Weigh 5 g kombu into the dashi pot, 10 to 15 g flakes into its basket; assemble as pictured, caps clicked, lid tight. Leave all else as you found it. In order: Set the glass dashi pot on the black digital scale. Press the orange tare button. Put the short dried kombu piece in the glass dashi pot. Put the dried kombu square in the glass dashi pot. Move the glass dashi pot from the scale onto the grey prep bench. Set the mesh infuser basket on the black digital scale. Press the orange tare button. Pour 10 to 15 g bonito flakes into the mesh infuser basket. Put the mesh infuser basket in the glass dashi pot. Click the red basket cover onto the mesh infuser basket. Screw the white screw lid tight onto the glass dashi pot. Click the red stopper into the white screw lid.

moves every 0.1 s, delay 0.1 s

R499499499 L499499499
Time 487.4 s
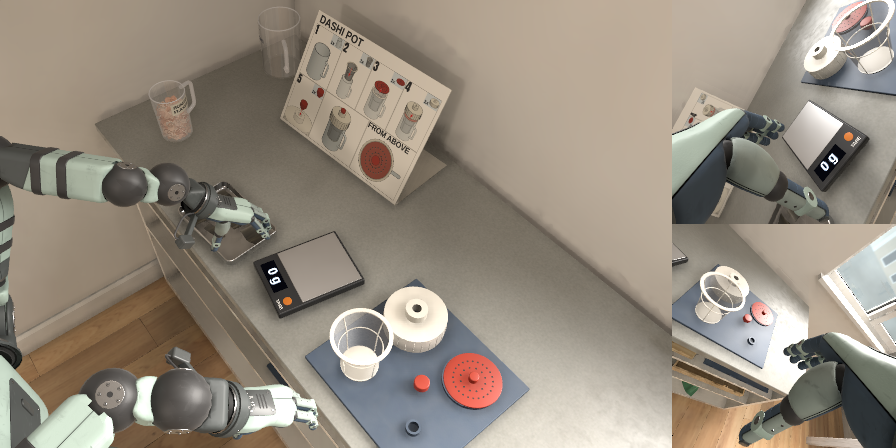C551 R477708332500600499594500533081t513490603i518589604m503590605r489590602e402665275 L455729426499600499406499467081t513510603i518411604m503411605r489410602e362672421

R499498499 L499498499
R499495499e501495501 L499495500e502496500
R499490500e501490501 L499490500e502490500
R499485500e502485501 L499485500e502485500
R499481499e502482501 L499480499e502482500
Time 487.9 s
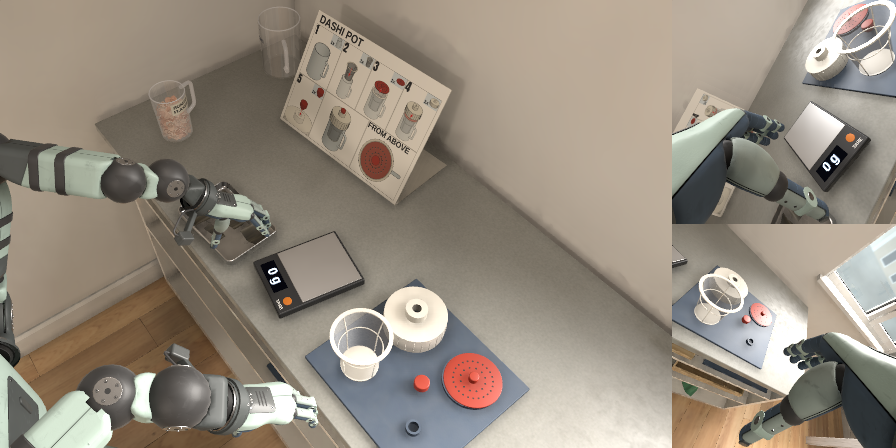C551 R477705332500600499595500533081t513490603i518589604m503590605r489590602e402663275 L455726426499600499406499467081t513510603i518411604m503411605r489410602e361670421

R499477499e501479501 L499476499e501479499
R499473499e500478503 L499473499e501478498
R499474500e500479503 L499474499e501478498
R499477500e501479502 L499477499e502479500
R499479499e502479500 L499479500e502479501
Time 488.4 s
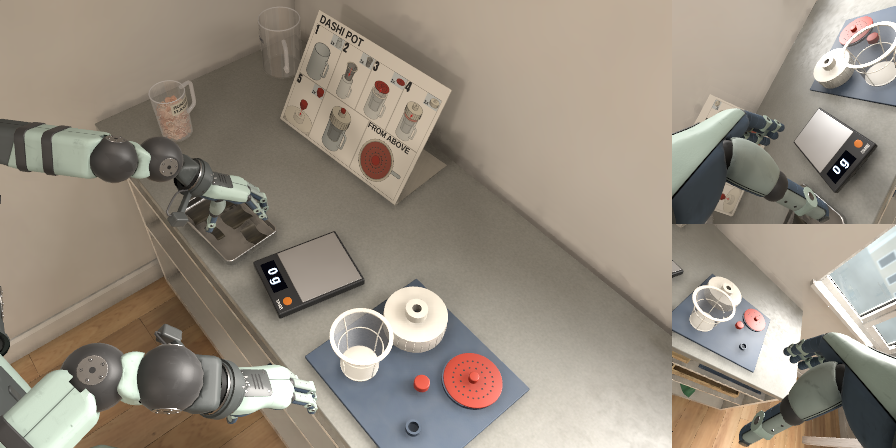C551 R477692332500600499595500533081t513490603i518589604m503590605r489590602e402652276 L454713426499600499406499467081t513510603i518411604m503411605r489410602e361659421

R499479499e501479500 L499479500e502479500
R499478499e501479501 L499478499e501479500
R499477499e501479502 L499477499e502479500
R499478499e501479501 L499478499e502479500
R499478500e501479501 L499478499e502479500
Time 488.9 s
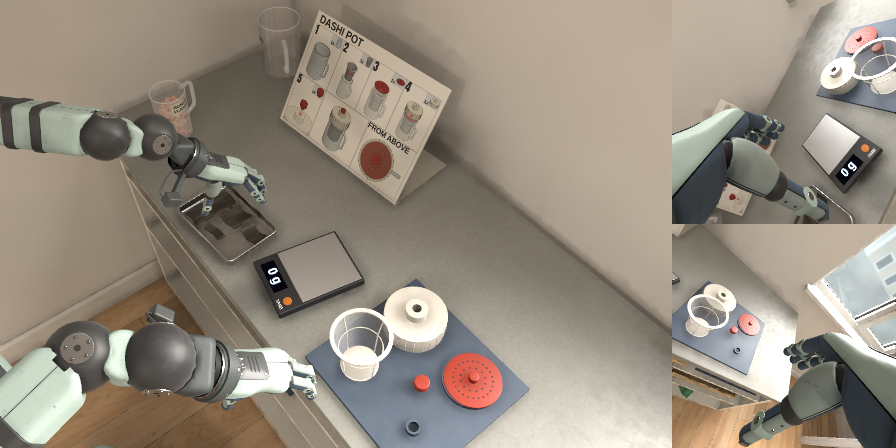C551 R477680332500600499595500533081t513490603i518589604m503590605r489590602e402641276 L455702426499600499406499467081t513510603i518411604m503411605r489410602e361648421

R499479500e502479500 L499479500e502479500
R499479499e502479500 L499478500e502479500
R499478499e501479501 L499478499e502479500
R498477499e501479501 L499477499e502479500
R498478499e501479501 L499479499e502479500
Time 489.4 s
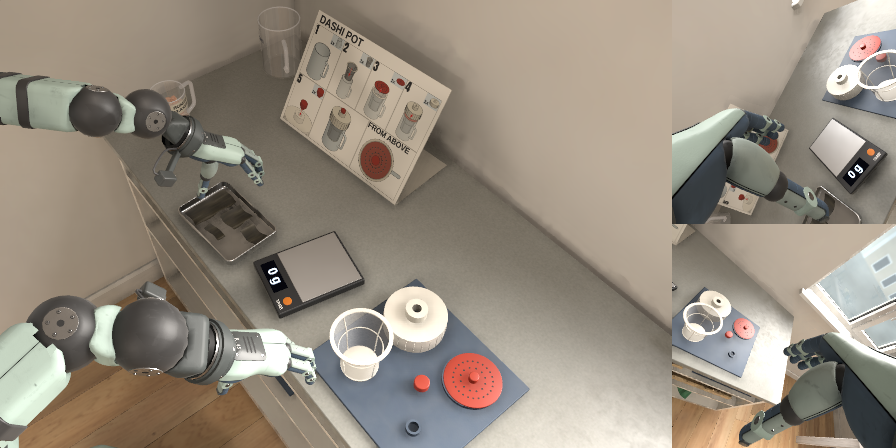C551 R477669332500600499595500533081t513490603i518589604m503590605r489590602e402629276 L455690426499600499406499467081t513510603i518411604m503411605r489410602e361636421

R499479499e502479501 L499479499e502479500
R499478499e502479501 L499478499e502479500
R499479500e502479501 L499478500e502479500
R499478500e501479502 L499478500e501479500
R499479499e501479501 L499478499e501479500
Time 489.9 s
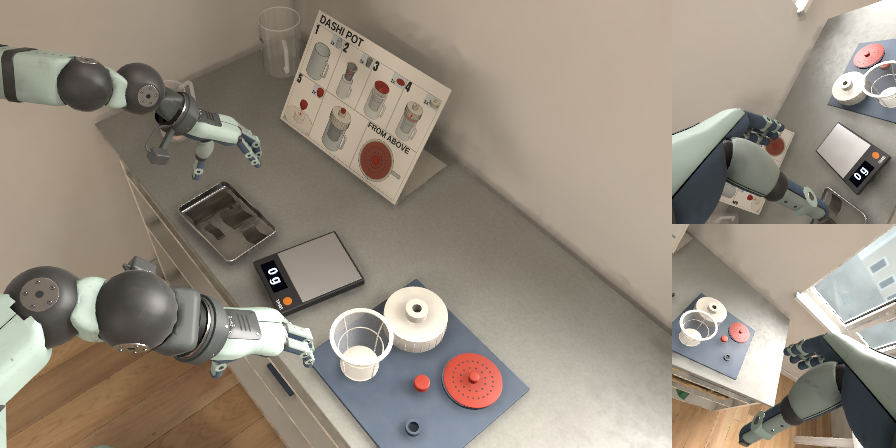C551 R477658332500600499595500533081t513490603i518589604m503590605r489590602e402618276 L455679426499600499406499467081t513510603i518411604m503411605r489410602e361625421

R499478499e501479501 L499478499e502479500
R499479499e502479500 L498479499e502479500
R499481499e502479500 L499481499e502480501
R499486499e503481499 L499485499e502482502
R499490499e503488499 L499490499e502488502
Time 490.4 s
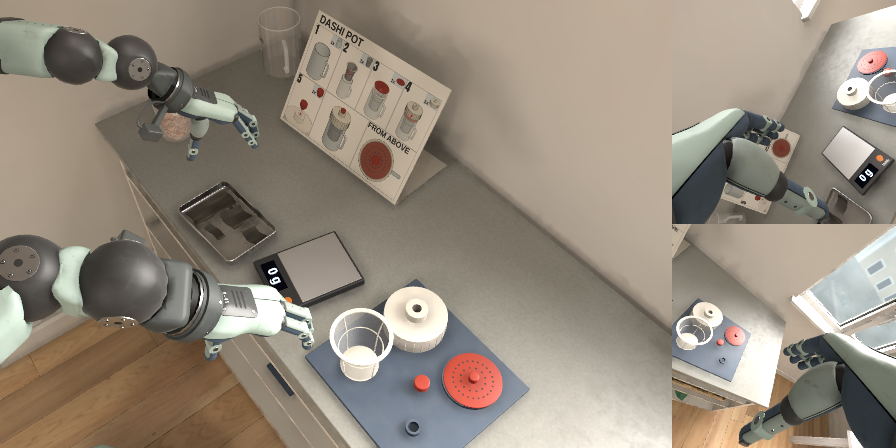C551 R477647332500600499594500533081t513490603i518589604m503590605r489590602e402606276 L455668426499600499406499467081t513510603i518411604m503411605r489410602e361613421

L499495500
hold
hold
hold
hold
B501501500
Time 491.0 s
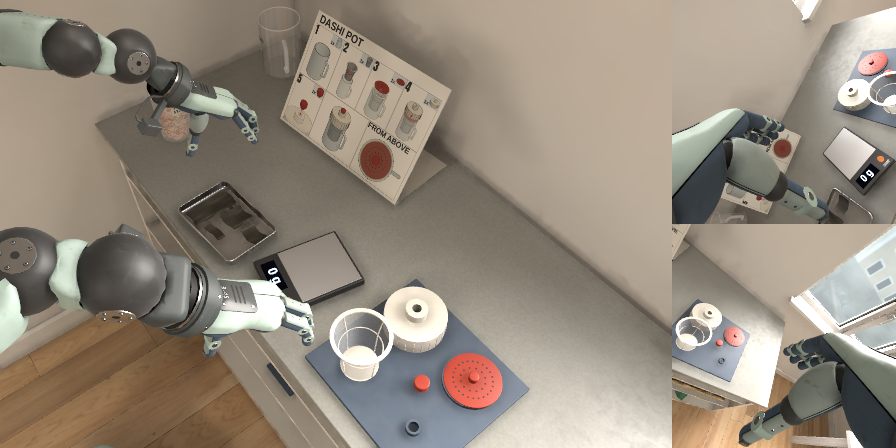C551 R477646332500600499595500533081t513490603i518589604m503590605r489590602e402603275 L455667426499600499406499467081t513510603i518411604m503411605r489410602e362610421

B503506500
R499499500 B506515500
B511525501
B515533501
B518541501
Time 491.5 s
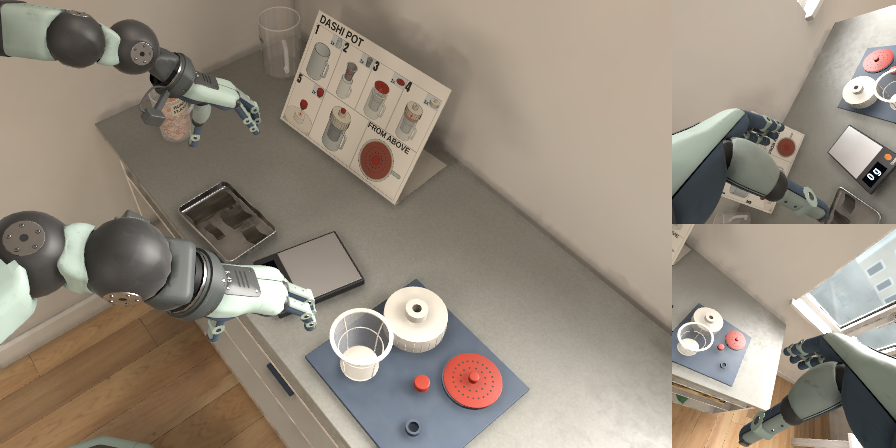C551 R478646339500600500594500533081t513490603i518589604m503590605r489590602e403603282 L455666433499600500406499467081t513510603i518411604m503411605r489410602e362610428

B521548501
L498499500 B524553501
B526557501
B527561502
B527563502
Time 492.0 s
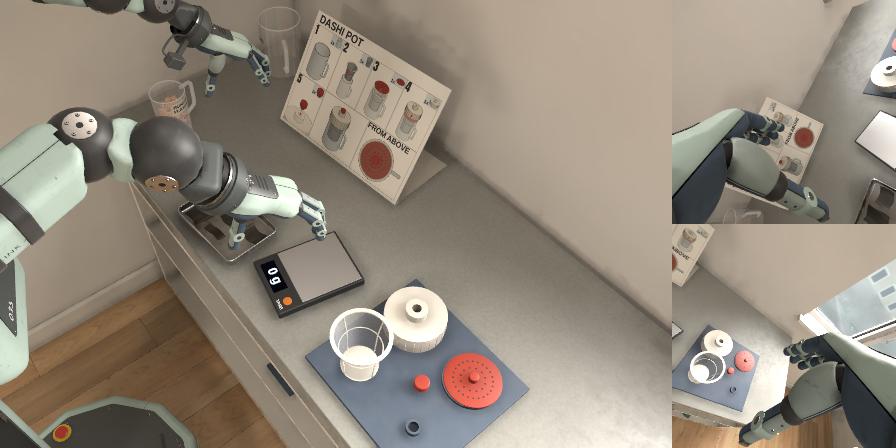C551 R480646370500600499594500533081t513490603i518589604m503590605r489590602e406603310 L457667464499600499406499467081t513510603i518411604m503411605r489410602e364610456

B528564501
B528563501
B528562502
B526558502
B524553501
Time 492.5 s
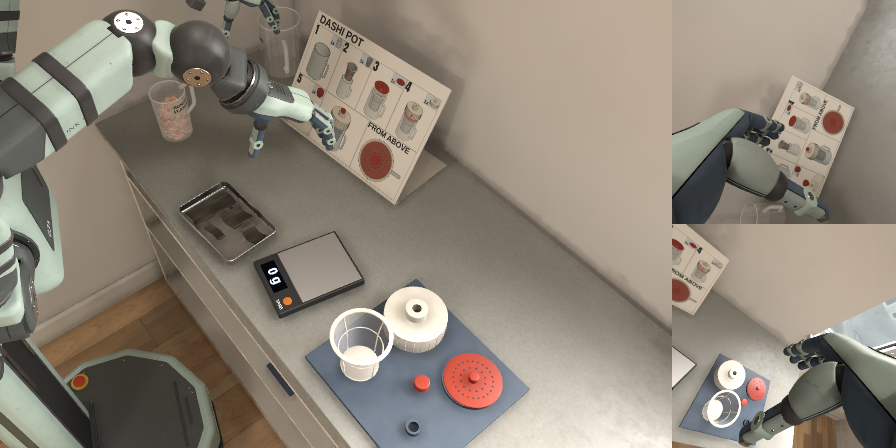C551 R483646409500600499594500534081t513490603i518589604m503590605r489590602e409603347 L459667502499600499406499466081t513510603i518411604m503411605r489410602e366610493

B521548501
B518542501
B515534501
B512525500
B508517500
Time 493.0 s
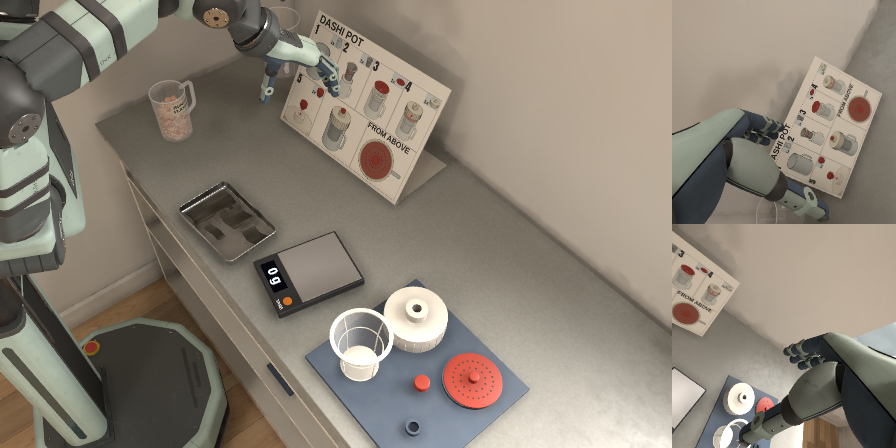C551 R485645434500600499594500534081t513490603i518589604m503590605r489590602e411603374 L461667527499600499406499466081t513510603i518411604m503411605r489410602e368610519

hold
hold
hold
hold
hold
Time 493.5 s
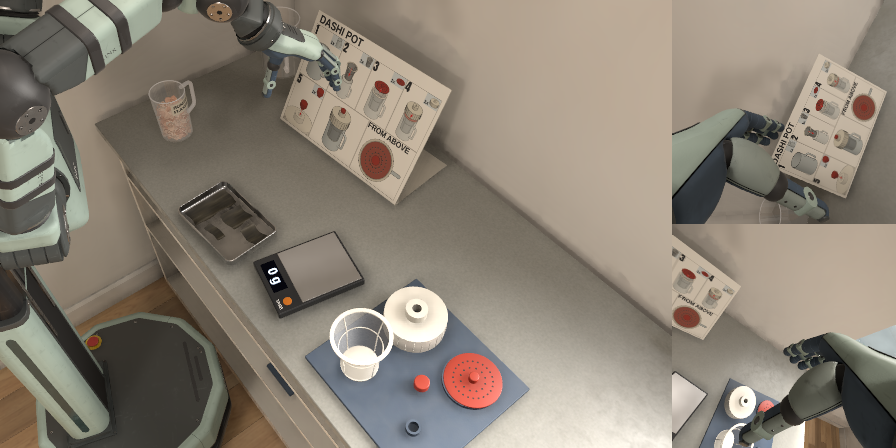C551 R485645435500600499594500534081t513490603i518589604m503590605r489590602e411603378 L461666529499600499406499466081t513510603i518411604m503411605r489410602e368610524

hold
hold
hold
hold
L500503508501499499500t500499500i500501500m500501500r500501500
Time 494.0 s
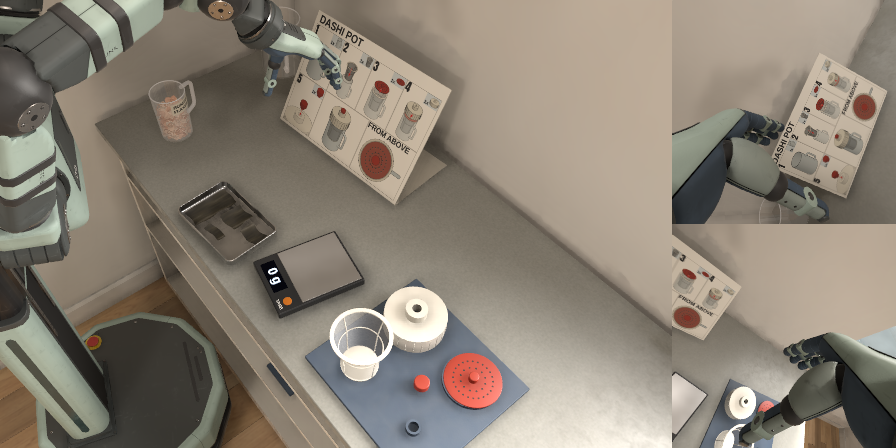C551 R485646437500600499594500534081t513490603i518589604m503590605r489590602e411603379 L461667530499600499406499466081t513510603i518411604m503411605r489410602e368610524

L503510521501498499500t500496501i500504501m500504500r500505500
L506518538501497498500t500493501i500507501m500508500r500508500
L507524550501495497500t500490501i500509501m500510500r500510500
L506528556502495496500t500489500i500510500m500511500r500510500
L505529556502495496500t500489500i500511500m500511500r500511500
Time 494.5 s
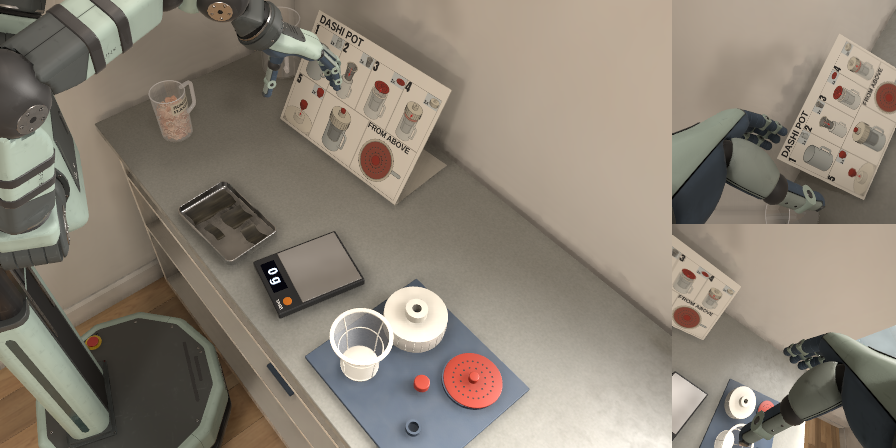C551 R485646436500600499594500534081t513490603i518589604m503590605r489590602e411603379 L464675547502600501408503460069t513501605i518420606m503420605r490420602e370615530

L503530555502495496500t500489500i500511500m500511500r500511500
L501531554502495496500t500489500i500511500m500511500r500511500
L499533553503494496500t500489500i500511500m500511500r500511500
L497535553503494496500t500496500i500502500m500501500r500506500
L494537551502495496500t501480496i500511498m500505499r500505500
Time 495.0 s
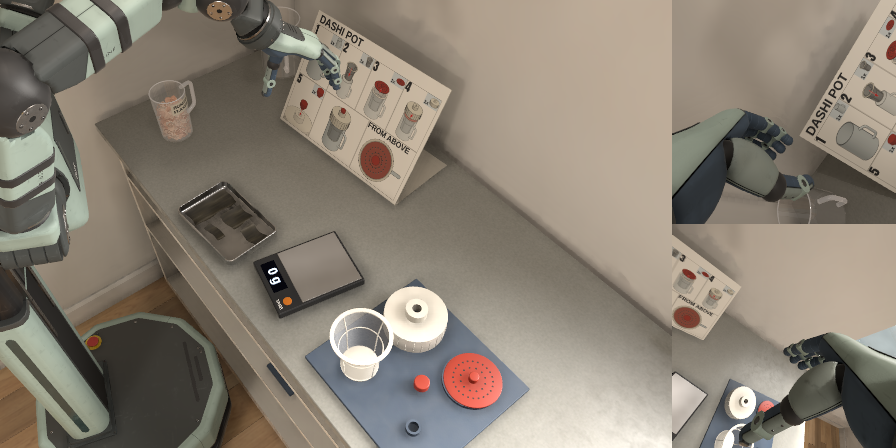C551 R485645436500600499594500534081t513490603i518589604m503590605r489590602e411603378 L466693577509599506413510452036t513485605i518437606m503437605r490437602e374627541

L490538549502495496500t500501500i500503500m500503500r500502500
L486540546502494496500t499500500i500503500m500505500r500503500
L482541544503494497500t500496500i500503500m500502500
L479541538503495497500t502476492i500513496m500506498e495533517
L477540532502496496500t500501500i500501500m500501500
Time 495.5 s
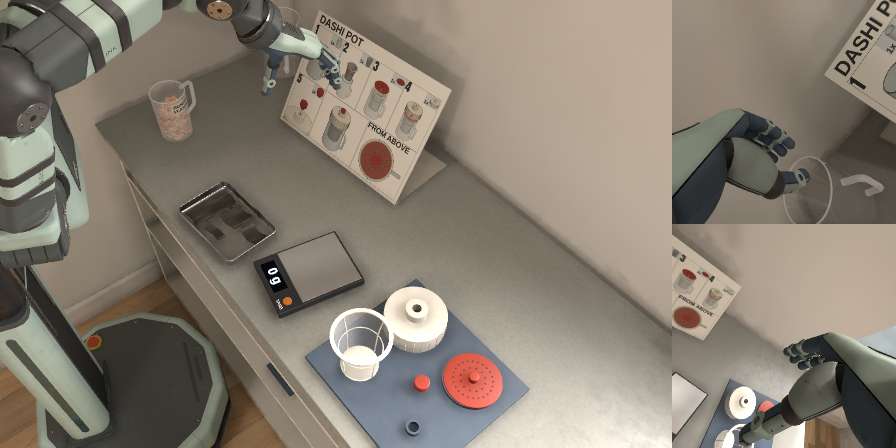C551 R485645437500600499594500534081t513490603i518589604m503590605r489590602e411603378 L460715603513599510419517444022t513477604i518443605m504440605r490441602e376642551

L479531522501496497500t499508502i500495501
L484519513501497498500
L493508504t500506501
R500500497
hold
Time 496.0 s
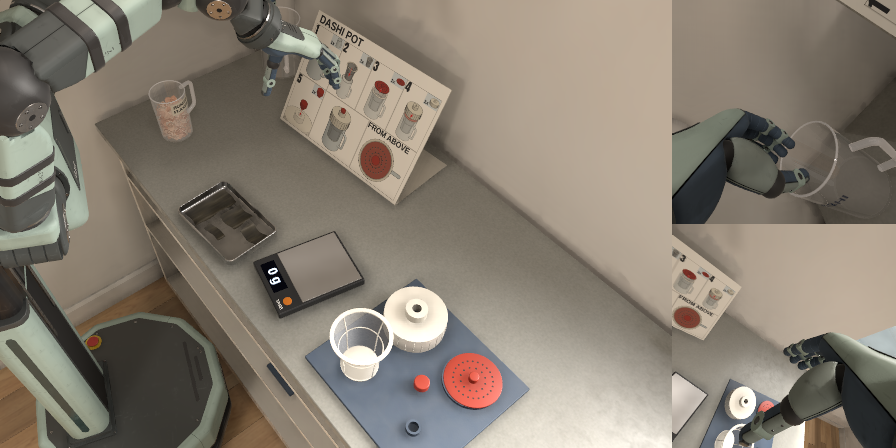C551 R485645437500600499594500534081t513490603i518589604m503590605r489590602e411603378 L452727613517598512423521440026t512480604i518441605m503441605r490441602e372652556

hold
hold
hold
L498498498
L498497497
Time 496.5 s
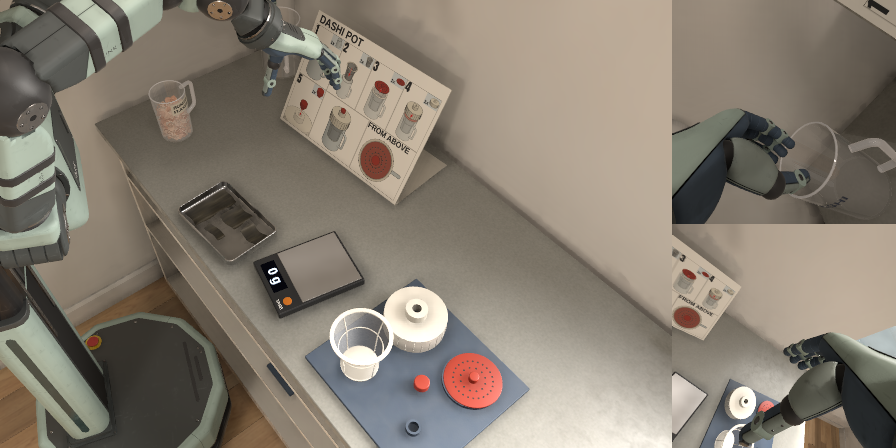C551 R485646437500600499594500534081t513490603i518589604m503590605r489590602e411603378 L452727613517598512422521440026t513480604i518441605m503441605r490441602e372653556

hold
hold
hold
L498506499498500503500
L496514499496500505500
L496524498495500507500
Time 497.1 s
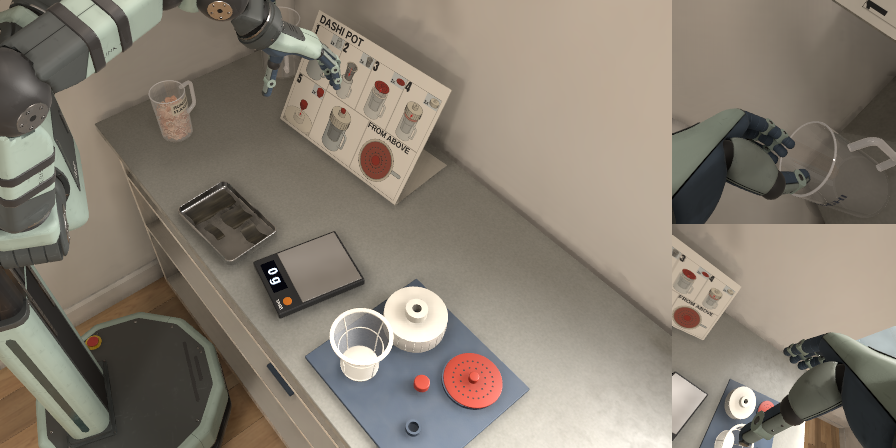C551 R485645437500600499594500534081t513490603i518589604m503590605r489590602e411603378 L452728612515598511422519440026t513480604i518441605m503441605r490441602e372653556

L495530499495500507500
L497529499496500505500
L498525499
L499519498
L499514498
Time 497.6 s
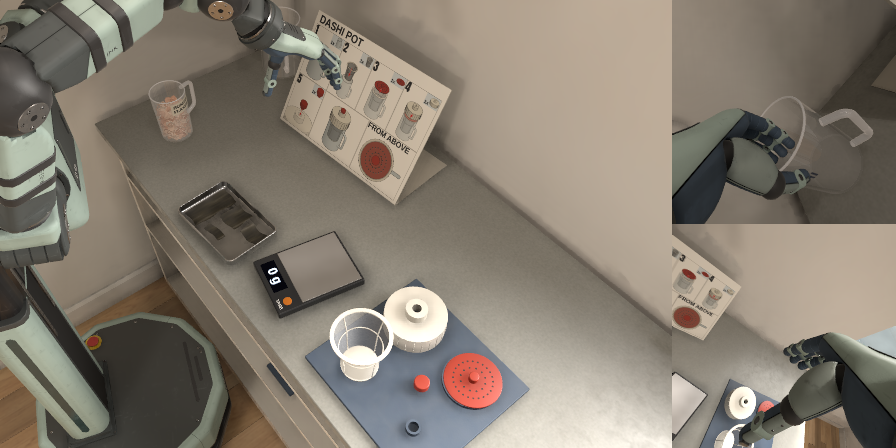C551 R485646437500600499594500534081t513490603i518589604m503590605r489590602e411603378 L450742612506600504421507439026t513480604i518441605m503441605r490441602e379660556

L499507498
L499502498
hold
hold
Lt500499500i500501500m500501500r500502500
Lt500496500i500505500m500505500r500505500
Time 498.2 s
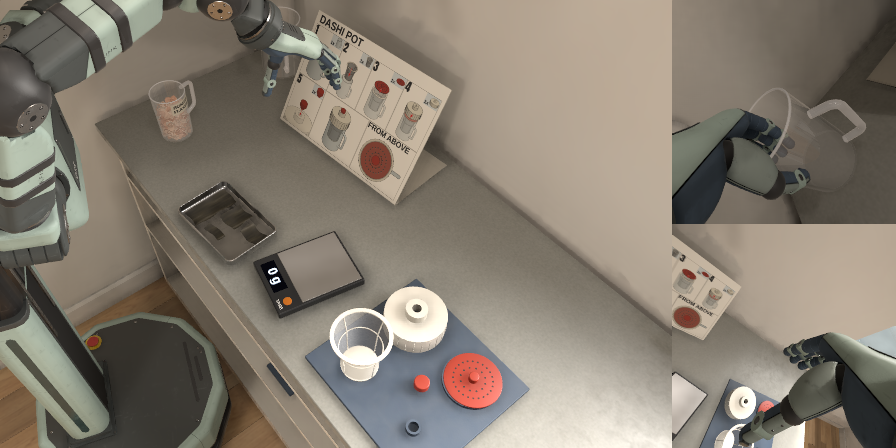C551 R485646437500600499594500534081t513490603i518589604m503590605r489590602e411603378 L450747612506600504421507439026t513480604i518441605m503441605r490441602e380663556

Lr500505500
Lt500496500i500505500m500505500r500505500
Lt500496500i500505500m500505500r500505500
Li500505500m500505500r500505500
Lt500496500i500505500m500505500r500505500
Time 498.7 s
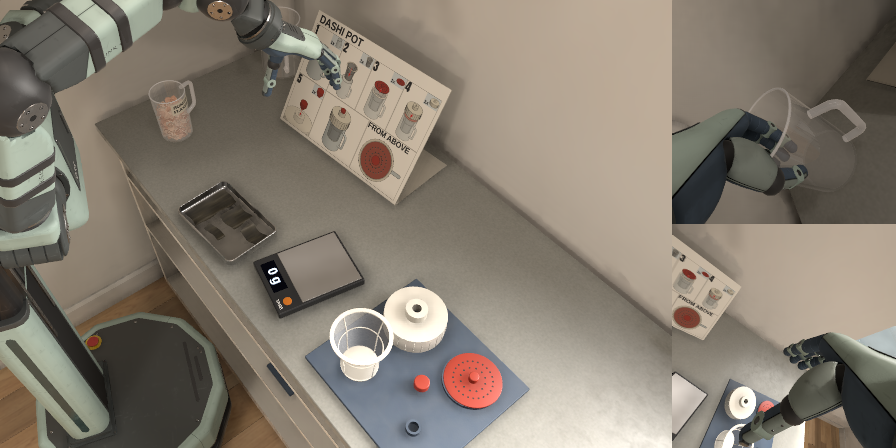C551 R485646437500600499594500534081t513490603i518589604m503590605r489590602e411603378 L450747612506600504421507439014t513475604i518448605m504448605r490449602e380663556

Lt500496500i500505500m500505500r500505500
Lt500496500i500506500m500505500r500505500
Lt500496500i500500499m500505500r500500499
Lt500496500i500499499m500505500r500499499
Lt500496500m500501499
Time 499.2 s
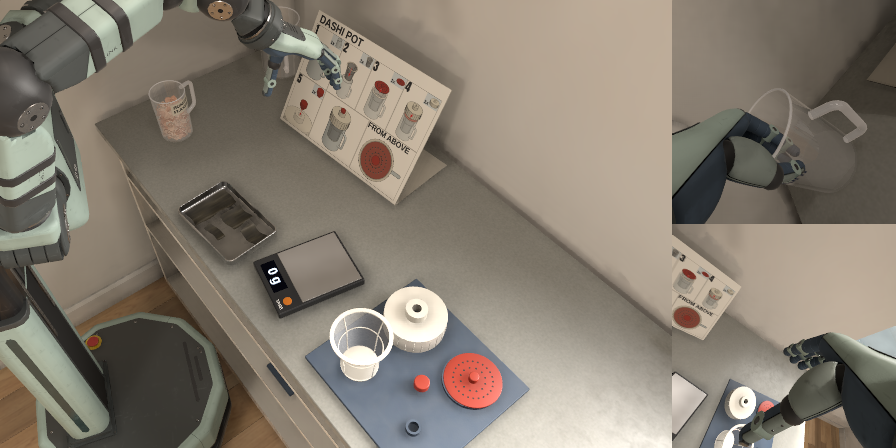C551 R485646437500600499594500534081t513490603i518589604m503590605r489590602e411603378 L450746612506600504421507439003t513469604i518453605m503455606r489453602e380663556

Lt500496500m500500499
Lt500492498i500504499m500505498
Lt503476488i499515494m501512495r501503499
Lt506463474i498524487m501517491r501506498
Lt507460468i498525485m501518489r501507497
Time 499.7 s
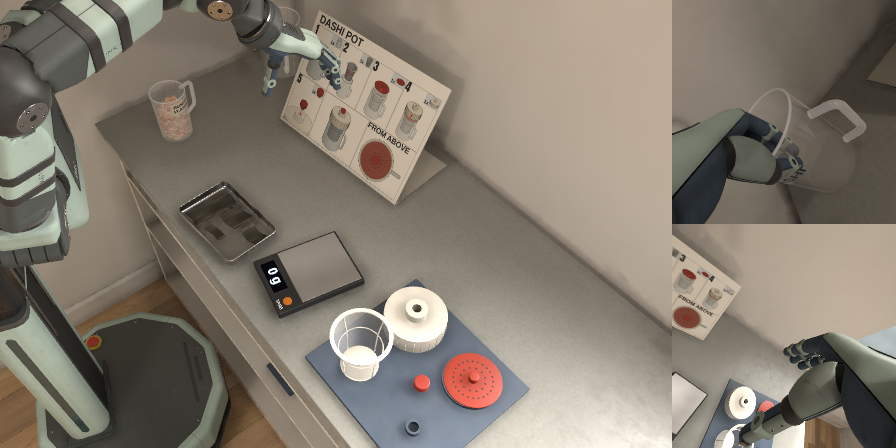C551 R485646437500600499594500534081t513490603i518589604m503590605r489590602e411603378 L450747612506600504421507439000t513465604i518453605m504455606r490452602e380663556

L499497498501500499500i498526485m500519489
L499490498503500497500t506461469i498525485
L498481498505499494500t506462470
L497473494507495492500
L495470488507490492500
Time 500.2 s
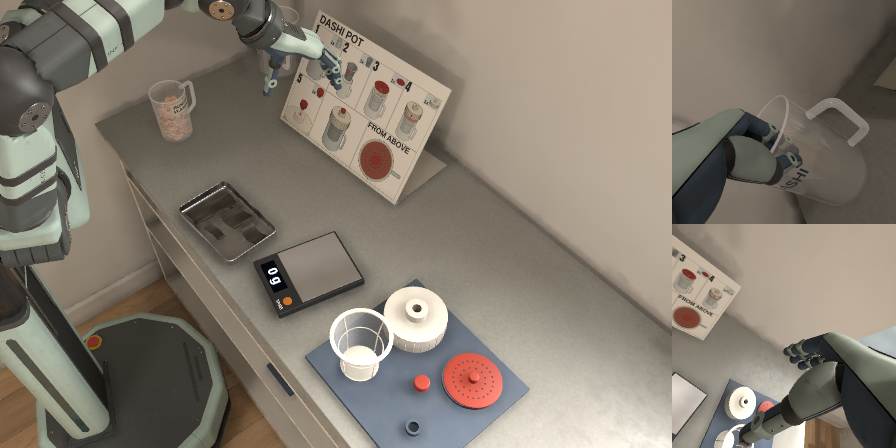C551 R485646437500600499594500534081t513490603i518589604m503590605r489590602e411603378 L450743612511599509422514439000t515463603i517452605m504457606r490454601e377661557

L494470480505483494500i498527484m501517489r500504499
L493475473502478497500
L492477467500475499500e507481492
L492475462500475500500e513481489
L490473457501478500500t504463472r500505498
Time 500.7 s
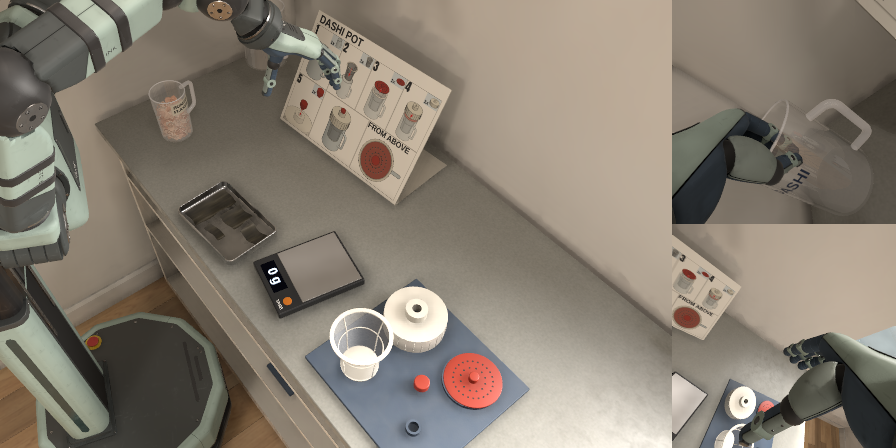C551 R485646437500600499594500534081t513490603i518589604m503590605r489590602e411603378 L446730600512598518450522416000t515463603i518452605m503457606r490455601e371649555

L489471453501482500500
L490472451501488500500
L492475449501493500500
L495479447501500500500
L499483445501505501500e518471471
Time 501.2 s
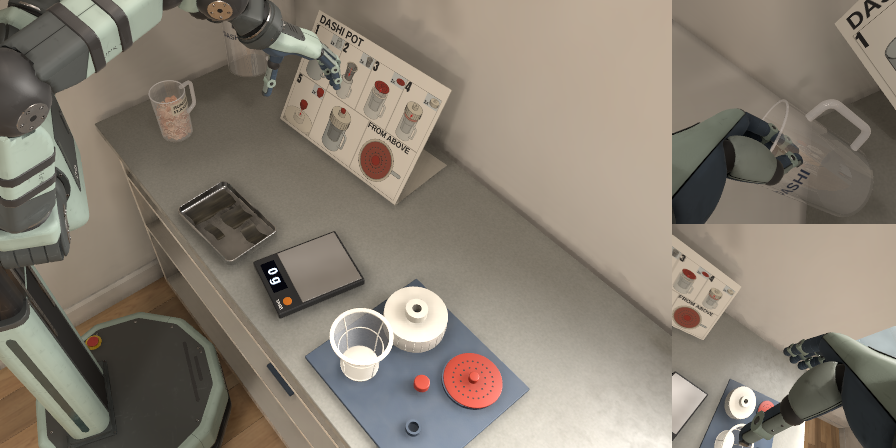C551 R485646437500600499594500534081t513490603i518589604m503590605r489590602e411603378 L441718575508597521470522407000t515463603i518452605m503458606r489456601e378638548

L502488445501511501500e517470468
L505492445501515501500t502463472e513479474
L508497445500519500500
L510499448500522500500
L511501452501525500500
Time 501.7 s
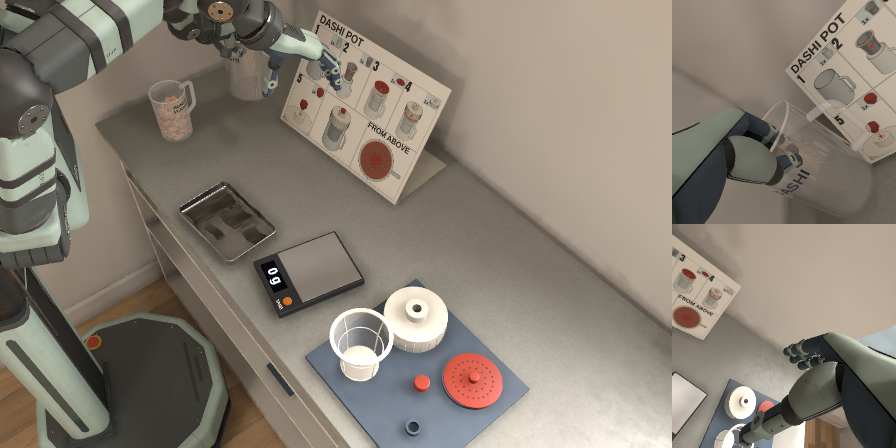C551 R485646436500600499594500534081t513490603i518589604m503590605r489590602e411603379 L444714547513597518447522418000t515463603i518452605m503458606r489456601e384626535

L512503455501525500500
L511504458501525500500
L511504460500525500500
L511503462500525500500
L511503463500526499500
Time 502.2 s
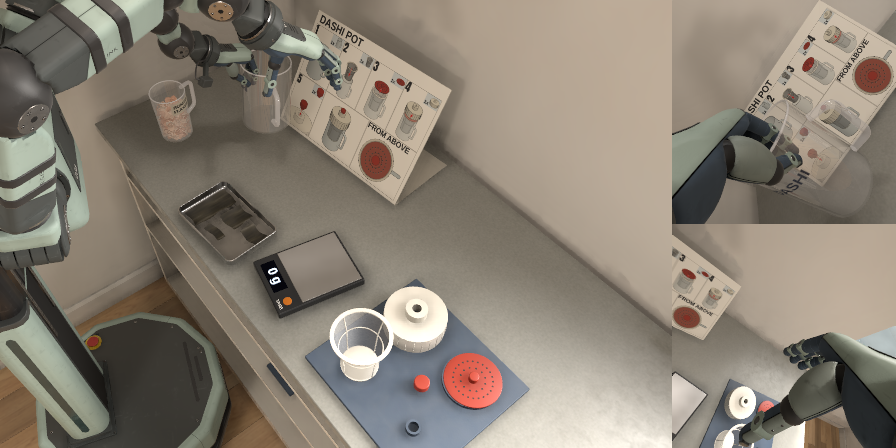C551 R485646436500600499594500534081t513490603i518589604m503590605r489590602e411603379 L451717524519598511416522451000t515463603i518452605m503458606r489456601e385626535

L511504464500525499500e497519518
L512504465500525499500e499520517
L512504465500525499500t501463472i498528483m502517488r501505498
L512504465500525499500
L512504465500525499500
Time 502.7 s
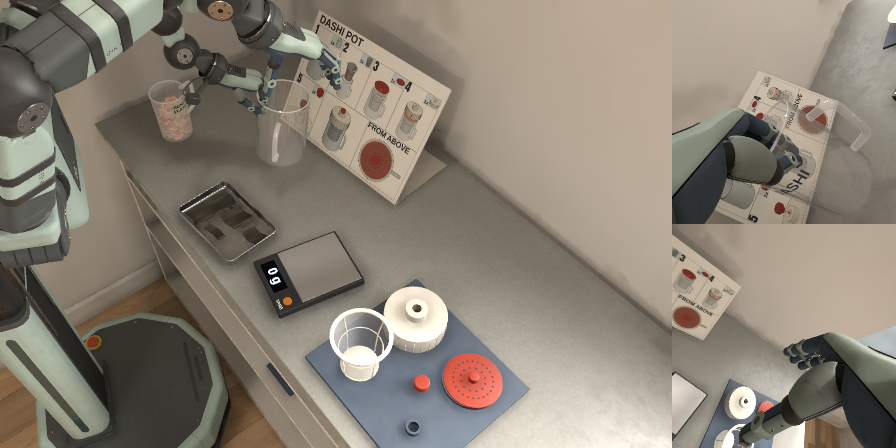C551 R485646437500600499594500534081t513490603i518589604m503590605r489590602e411603378 L458721505522598502403522494000t515463603i517453605m503458606r489456601e384634542

L512504464500526499500
L513504462500526499500
L514505461500525499500
L515505459500525499500
L515506457499526499500
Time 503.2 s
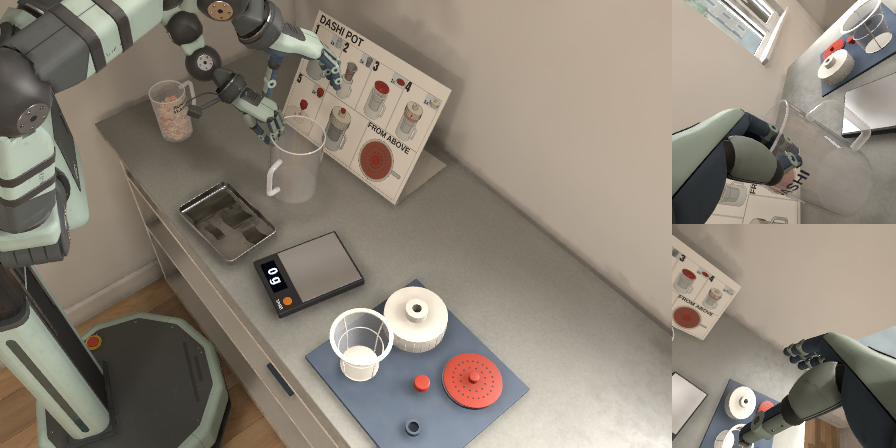C551 R485646437500600499594500534081t513490603i518589604m503590605r489590602e411603378 L465724485520598492410521538000t515464603i517453605m503458606r489456601e392641542

L516507455499525499500e530517482
L517507452499523499500t501463473r501505498e532517476
L517507451500520499500e533516470
L516506453500517499500
L512504463499512499500
